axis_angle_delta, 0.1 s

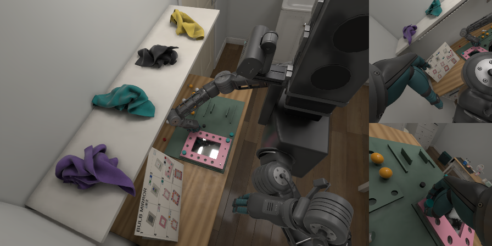R 484 -98 57, 1 0 -100, -88 -47 -1, 25, tips 15 26 124, 24 67 126, 6 67 125, -10 40 66. L 72 374 574, 0 0 -100, -100 0 0, 96, tips 15 12 123, 21 -106 124, 4 -106 125, -13 -107 122. Base. Camera 159 537 1250, 28 -47 -84, -93 -36 -11

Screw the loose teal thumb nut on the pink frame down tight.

right position: 0.1 0.0 0.0; rotation: 0.00 0.00 -1.00 4.5; gripper: 1.7; thumb: 0.0 0.3 0.0; index: 0.0 -0.6 0.0; middle: 0.0 -0.5 0.0; ring: 0.0 0.0 0.0
